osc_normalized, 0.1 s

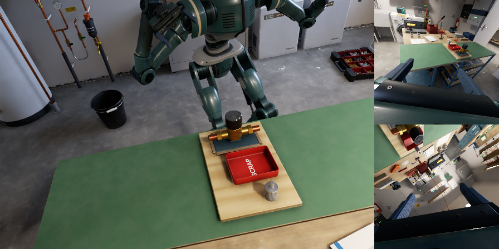R 329 -383 392, 96 12 -24, -2 92 38, 110. L 376 341 311, 67 -69 -29, -73 -68 -6, 110. Base. Camera 1158 -731 777, -70 26 -67, 46 88 -14

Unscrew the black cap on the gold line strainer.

[0.000, 0.000, 0.000, 0.000, 0.000, 0.000, -1.00, 0.000, 0.000, 0.000, 0.000, 0.000, 0.000, -1.00, 0.083, -0.046, -0.055]
